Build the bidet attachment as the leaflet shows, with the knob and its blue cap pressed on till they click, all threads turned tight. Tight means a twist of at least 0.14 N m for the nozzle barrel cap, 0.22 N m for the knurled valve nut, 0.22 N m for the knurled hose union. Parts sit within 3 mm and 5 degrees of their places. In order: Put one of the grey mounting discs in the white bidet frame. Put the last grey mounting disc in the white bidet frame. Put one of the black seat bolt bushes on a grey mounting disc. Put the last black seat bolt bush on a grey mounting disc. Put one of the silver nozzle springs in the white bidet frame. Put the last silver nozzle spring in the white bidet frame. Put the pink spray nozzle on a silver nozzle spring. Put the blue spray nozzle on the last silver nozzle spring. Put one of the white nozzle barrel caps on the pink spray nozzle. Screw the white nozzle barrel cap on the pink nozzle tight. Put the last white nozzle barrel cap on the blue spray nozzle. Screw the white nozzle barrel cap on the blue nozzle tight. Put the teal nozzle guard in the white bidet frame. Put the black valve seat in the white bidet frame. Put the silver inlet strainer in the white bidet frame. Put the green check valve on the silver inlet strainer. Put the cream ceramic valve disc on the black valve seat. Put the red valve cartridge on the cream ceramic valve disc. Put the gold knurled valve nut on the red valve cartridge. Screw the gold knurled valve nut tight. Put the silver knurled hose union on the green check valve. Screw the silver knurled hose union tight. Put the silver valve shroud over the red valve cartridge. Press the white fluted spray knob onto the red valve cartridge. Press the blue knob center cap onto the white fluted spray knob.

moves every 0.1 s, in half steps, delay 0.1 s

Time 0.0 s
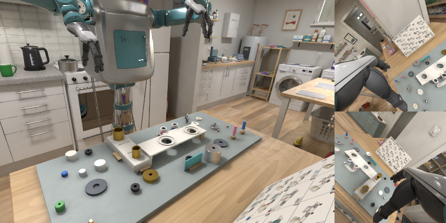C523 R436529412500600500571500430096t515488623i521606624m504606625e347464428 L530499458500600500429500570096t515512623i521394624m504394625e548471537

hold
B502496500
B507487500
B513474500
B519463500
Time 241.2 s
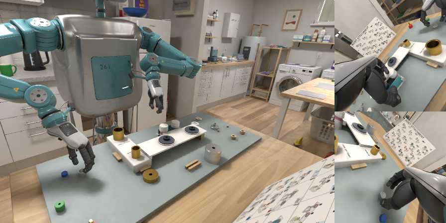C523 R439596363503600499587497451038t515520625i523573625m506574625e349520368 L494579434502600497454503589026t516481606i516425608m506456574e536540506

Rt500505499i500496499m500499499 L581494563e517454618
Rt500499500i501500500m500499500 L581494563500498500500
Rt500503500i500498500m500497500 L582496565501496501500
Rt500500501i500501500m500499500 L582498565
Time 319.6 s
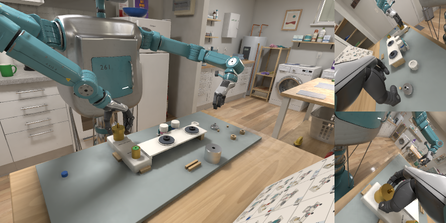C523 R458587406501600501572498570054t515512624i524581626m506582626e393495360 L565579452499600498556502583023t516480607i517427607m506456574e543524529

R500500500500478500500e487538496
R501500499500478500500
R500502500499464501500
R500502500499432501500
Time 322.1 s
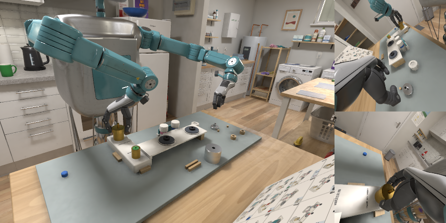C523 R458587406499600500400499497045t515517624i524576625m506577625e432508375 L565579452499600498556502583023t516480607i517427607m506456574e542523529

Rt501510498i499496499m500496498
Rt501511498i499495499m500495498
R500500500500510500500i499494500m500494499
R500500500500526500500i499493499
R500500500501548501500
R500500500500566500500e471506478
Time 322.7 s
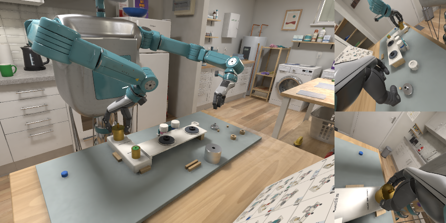C523 R458587406499600500401499510043t515518624i524576626m506576625e431509374 L565579452499600498556502583023t516480607i517427607m506456574e542523529

R500500500500584500500
R501500501500594500500e444504465
R500500500501598499500
R500500500501600499500e424500462
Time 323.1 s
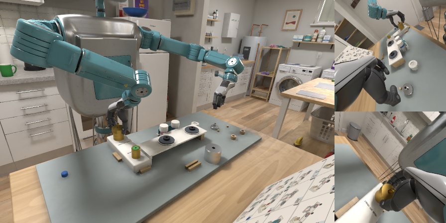C523 R458587406499600500427499568043t515517624i524576625m506576625e422511368 L565579452499600498556502583023t516480607i517427607m506456574e542523529

R500500500500600500500
R501500499500600500500e416494470
R501500499501600499500
R501500499501598499500e420486483
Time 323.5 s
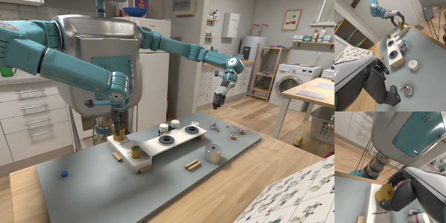C523 R458587406500600501494499600043t515517624i524575625m506576625e405510361 L565579452499600498556502583023t516480607i517427607m506456574e542524529

R501500499501592499500
R501502499500586500500e449462494
R501502499499576499500
R501500499500560500500
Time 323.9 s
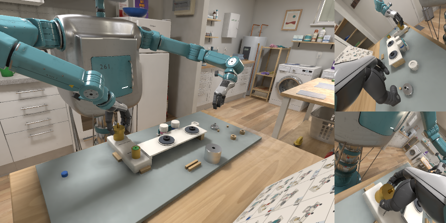C523 R458587406500600500558499582043t516517624i524575625m507576625e390505359 L565579452499600498556502583023t516480607i517427607m506456574e542524529

R500500500501548499500e486480500
R499500501501544499500e466524497
R500500503501546501500i500495500e451560495
R499502501501558501500e443588502
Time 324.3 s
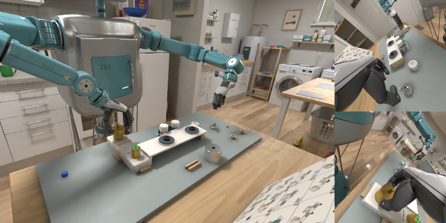C523 R458587406501600501581498559043t515517624i524575625m506576625e386501359 L565580452499600498556502583023t516480607i517427607m506456574e542524529

R500502500500574500500
R499502499497586500500
R501502499499596499500
R501502499499600499500e548566512
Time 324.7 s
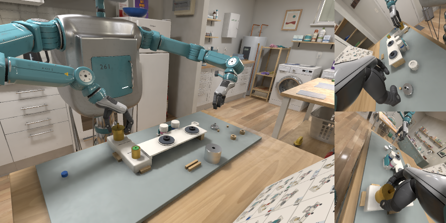C523 R457587406501600500600499502043t514517624i525575626m507576625e378519360 L565579452499600498556502583023t516480607i517427607m506456574e542524529

R500500500499602499500
R500502500500602500500e597562526
R500502500500602500500
R501500501499596501500e601550541
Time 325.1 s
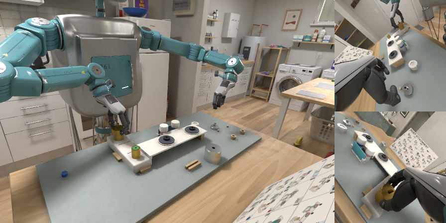C523 R458587406502600500580498440043t515517624i525575626m507576625e391533363 L565579452499600498556502583023t516480607i517427607m506456574e542523529

R501502504500584503500t502511499m499495499e617480526
R500502503499574504500e624420516
R500500500497570503500e606418520
R500500500497566503500e577442522
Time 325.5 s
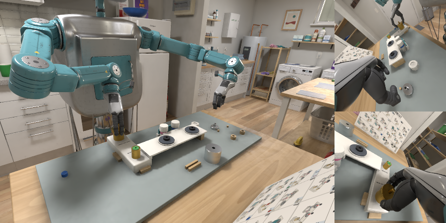C523 R458587406502600499522499402043t514517624i524575626m506576625e414530369 L565579452499600498556502583023t516480607i517427607m506456574e542523529

R500500500500546503500e545470518
R500500500500520503500
hold
hold
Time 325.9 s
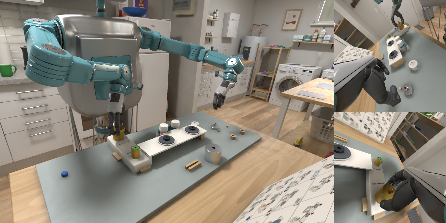C523 R458587406501600498495498400043t514517624i524575626m506576625e425523372 L565579452499600498556502583023t516480607i517427607m506456574e542524529

Rt502507499i499496499m500496499e504492501
Rt500502500i500499500m500499500
R500500500500498500500t500499500i500501500m500501500e507482502
R500500500500492500500t500499500i500501500m500502500e508476500
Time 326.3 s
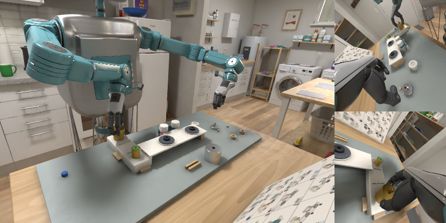C523 R458587406500600498495498400044t514517624i524576626m506576626e425522372 L565579452499600498556502583023t516480607i517427607m506456574e542523529

R500500500499474501500t500498500i500502500m500502500e500474494
R500500500499450501500t500498500i500503500m500503500
R499500499500424500500t500495500i500506500m500504500
R499500499501406501500t500496500i500504500
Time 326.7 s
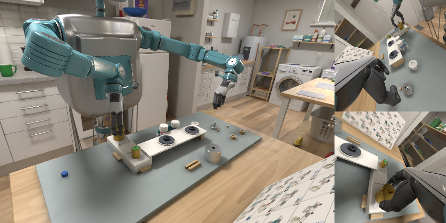C523 R458587406501600498515498401048t515515624i524578626m506579626e425516371 L565579452499600498556502583023t516480607i517427607m506456574e542523529

R499500499501396501500t500498500m501502500
R499500501501394501500t501500500m501500500e389478452
R499500501503394500500e355506454
R499500499501394499500e353512469
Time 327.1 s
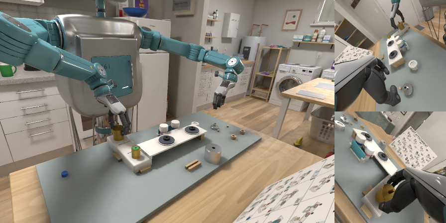C523 R458587406500600499584499446055t515511624i524582626m506581626e409508363 L565580452499600498556502583023t516480607i517427607m506456574e542523529

R500498497501394499500t500501500i499500500e380496485
R501500499501398499500
R501498499503418497500
R503498497501438499500
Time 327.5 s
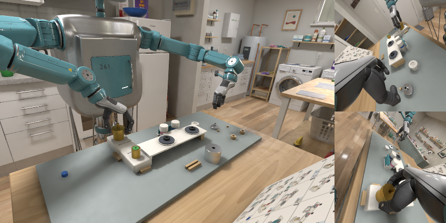C523 R457587406501600499598499520054t515512624i524582626m507581626e386506358 L565579452499600498556502583023t516480607i517427607m506456574e542523529

R501498499501448501500
R500500500501452501500e555434516
R501500499501460501500e537462512
R503500497500472500500e520482506
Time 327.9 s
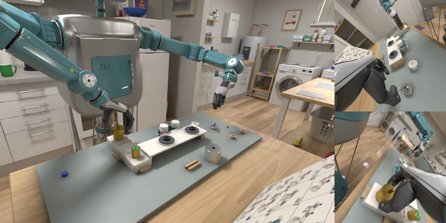C523 R457587406501600501583499555054t515512624i523582626m507581626e394491361 L565580452499600498556502583023t516480607i517427607m506456574e542524529

R501500499499478499500e507500502
R500500500500478500500
R500500500500478500500
R500500503500478500500
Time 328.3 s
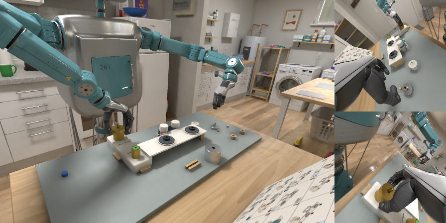C523 R458587406501600501572499569054t515512624i523582626m507581626e395491361 L565580452499600498556502583023t516480607i517427607m506456574e542524529

R499500501500478500500
R500500500500478500500e479546493
R500500500500478500500
R500500500500472500500
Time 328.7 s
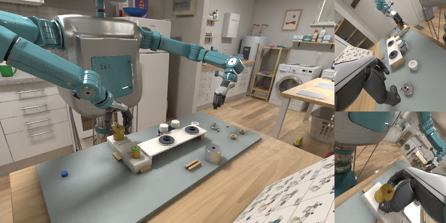C523 R458587406501600501562499579054t515512624i523582626m507581626e391500359 L565579452499600498556502583023t516480607i517427607m506456574e542524529

R500500500500444500500
R500502500501412501500
R500502500501396501500
R501500501500394500500
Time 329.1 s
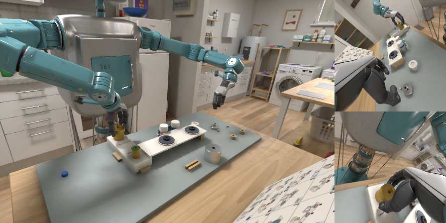C523 R457587406500600501524499597054t515512624i523582626m507581626e395509359 L565579452499600498556502583023t516480607i517427607m506456574e542524529

R501500501499394499500e593504527
R501500501497394500500
R501500499497394500500
R501500499497392500500e583494542
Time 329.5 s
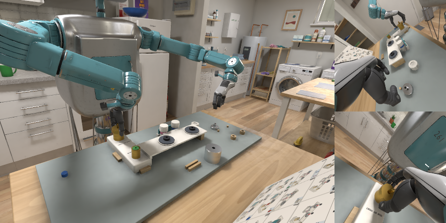C523 R458587406500600502448498585054t515512624i523582626m507581626e414512364 L565579452499600498556502583023t516480607i517427607m506456574e542524529

R500500500497392500500
R500500500496398501500e562486541
R500502500497420500500
R501502499497444500500
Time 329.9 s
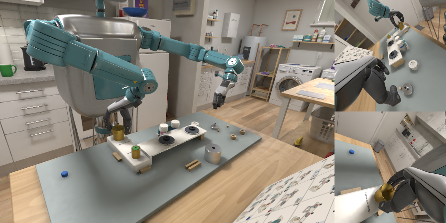C523 R458587407498600501401498515054t515512624i523582626m507581626e429510373 L565579452499600498556502583023t516480607i517427607m506456574e542523529

R500500497497470500500
hold
R500500500500500500500
hold
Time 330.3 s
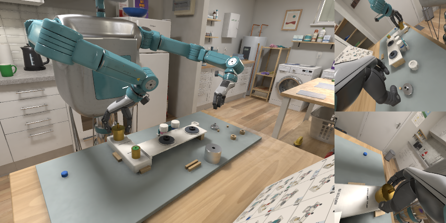C523 R458587406498600499400498496054t515512624i523582626m507581626e432510375 L565579452499600498556502583023t516480607i517427607m506456574e542523529

Rt500503500i500497500m500497500
Rt500505500i500495500m500495500
Rt500505500m500495500
Rt500504500i500495500m500495500
Rt500499500i500494500m500499500
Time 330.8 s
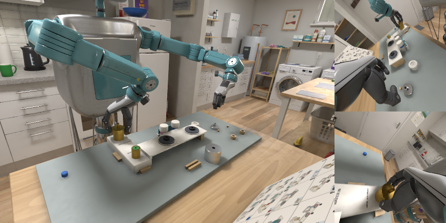C523 R458587406498600500400498496046t515516624i523577626m506577626e432510375 L565579452499600498556502583023t516480607i517427607m506456574e542523529

Rt500501500i500499500
Rt500505499i500498499m500497499
Rt501510499i500497499m500495499
R501500499500502500500t501511499i500495499
R500500500500514500500i500494499m500494498
R500500500500530500500t501510498m500493498
R500500500500550500500i499494499e479502484
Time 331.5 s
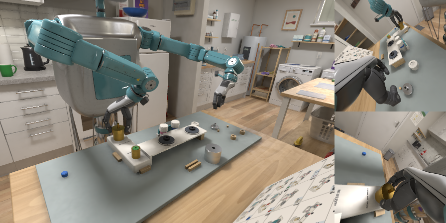C523 R458587406498600500400498501044t515517624i524576625m507576626e431510375 L565579452499600498556502583023t516480607i517427607m506456574e542523529

R500500500500570500500t501510499
R501500499500586500500e454506470
R501500499501596499500
R500500500501600499500e428504461
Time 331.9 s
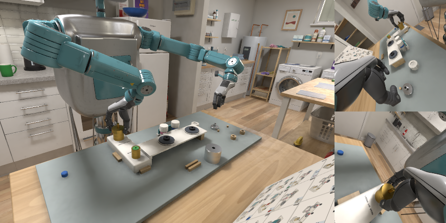C523 R458587406498600500409499541043t515517624i524576625m507576625e425511370 L565579452499600498556502583023t516480607i517427607m506456574e542523529

R499500499500600500500
R500500497500598500500e421496468
R500500500501600499500
R499500499501600499500e414490477
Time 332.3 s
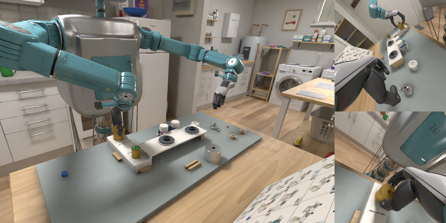C523 R458587406499600501469499595043t515517624i524576625m507576625e409511362 L565579452499600498556502583023t516480607i517427607m506456574e542524529

R499500499501598499500
R499500499500592500500
R499500499500584500500e453462495
R500500497501574499500t502511498
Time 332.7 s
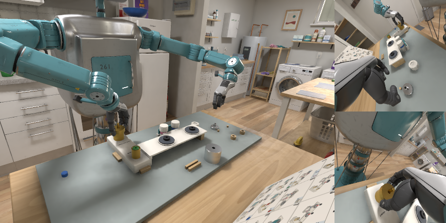C523 R458587406500600501541499591043t515517624i524576625m507576625e391508359 L565579452499600498556502583023t516480607i517427607m506456574e542524529

R499500499501560499500e482472501
R499500501500550500500e473502498
R499500504500548500500e459542498
R499500504500554500500e448570501
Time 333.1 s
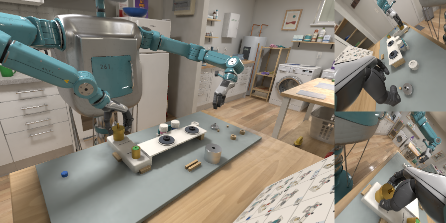C523 R458587406501600501578499562043t516517624i524576625m507576625e386503359 L565579452499600498556502583023t516480607i517427607m506456574e542523529

R499502501500568500500
R499502499500582500500
R500500500500592500500
R500500500499600499500
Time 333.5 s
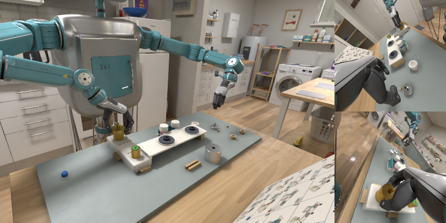C523 R457587406501600500598499518043t515517624i524576625m507576625e377518360 L565579452499600498556502583023t516480607i517427607m506456574e542523529

R500500500499602499500e563570517
R500500500499602499500e589564523
R501500501500602500500e603562531
R501500501499598501500
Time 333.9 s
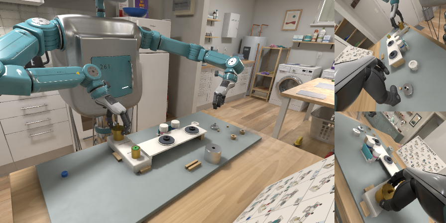C523 R457587406502600500584498446043t515517624i524575625m507575625e388533363 L565579452499600498556502583023t516480607i517427607m506456574e542523529

R501500504499584501500e601518533
R501500504499570501500e613444513
R501500501497562503500e612412509
R500498500497562503500t504511499m500494499e592428517
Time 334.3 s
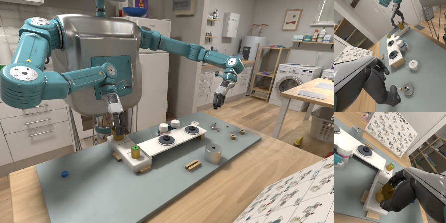C523 R458588406502600500536499407043t514517624i524575625m506576625e410535368 L565579452499600498556502583023t516480607i517427607m506456574e542523529

R500498500500560503500e568452524
R500500500500542503500e541472516
R500500500500518503500
hold
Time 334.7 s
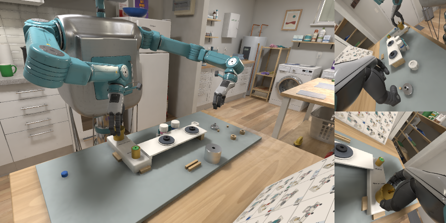C523 R457588406501600499496499400043t515517624i524575625m506576625e424524372 L565579452499600498556502583023t516480607i517427607m506456574e542524529

R501498501499500501500
hold
R500500500t503510499m500495499
Rt501504500i500498500m500498500e504492501
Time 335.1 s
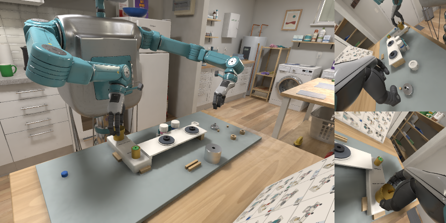C523 R457587406501600498495498400043t515517624i524575625m506576625e425523372 L565579452499600498556502583023t516480607i517427607m506456574e542524529

Rt500499500i500501500m500501500
R501500501500498500500e508484503
R501500501500496500500t500498500i500502500m500502500e508478500
R500500500500480500500t500498500i500502500m500502500e501476496
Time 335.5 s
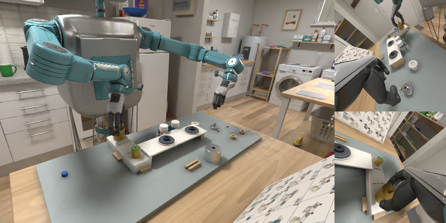C523 R457587406501600498495498400046t515516624i524577625m506577626e426521372 L565579452499600498556502583023t516480607i517427607m506456574e542524529

R500500500499458501500t500496500i500504500m500504500
R499500499499432501500t500497500i500503500
R499500499501410501500
R499500499501398501500i500501500
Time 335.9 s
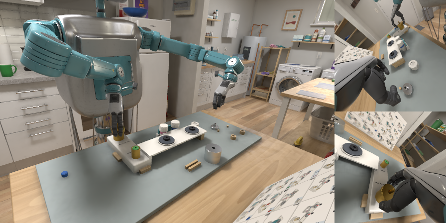C523 R458587406501600498526498403053t515512624i524580625m506581626e424515370 L565579452499600498556502583023t516480607i517427607m506456574e542524529

R500500500500394500500e402466453
R499500501503394500500e364498454
R497500500503394500500e348510464
R499500499501394499500e366504480
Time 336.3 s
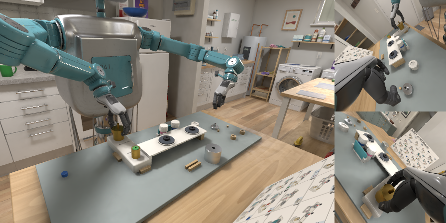C523 R458588406501600499586499449054t515512624i524581625m506581626e404509361 L565579452499600498556502583023t516480607i517427607m506456574e542524529

R501498499501394499500
R503498497501412499500
R503498497501436499500
R501500499501450499500
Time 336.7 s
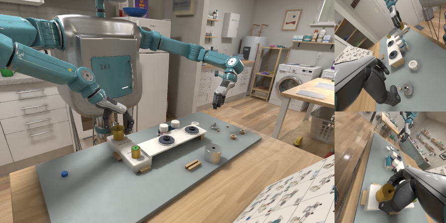C523 R457588406501600500598499522054t515512624i524581625m506581626e386503359 L565579452499600498556502583023t516480607i517427607m506456574e542524529

R501500499501454501500e546440513
R500500497501458501500e545450515
R501498499500466500500e530468510
R503500497500476500500e511494503
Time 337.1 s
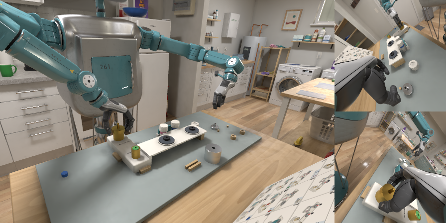C523 R457588406501600501585499552054t515512624i524581625m506581626e394491361 L565579452499600498556502583023t516480607i517427607m506456574e542524529

R501500499500478500500
R499500501500478500500
R500500503500478500500
R500500500500478500500
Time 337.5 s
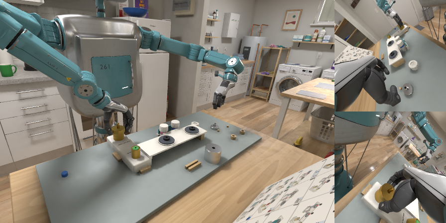C523 R458587406501600501573499569054t515512624i524581625m506581626e394493360 L565579452499600498556502583023t516480607i517427607m506456574e542524529

R500500500500478500500
R500500500500478500500e487538496
R500500500500480500500
R499500499500466500500e499540499
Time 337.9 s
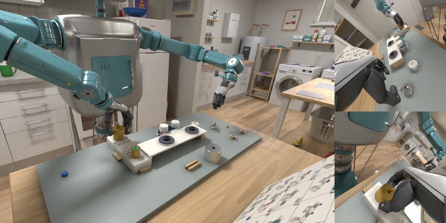C523 R458587406501600501560499580054t515512624i524581625m506581626e390502359 L565579452499600498556502583023t516480607i517427607m506456574e542523529

R500500500500432500500
R500502500500406500500
R501500501500396500500e585522515
R501500501500394500500
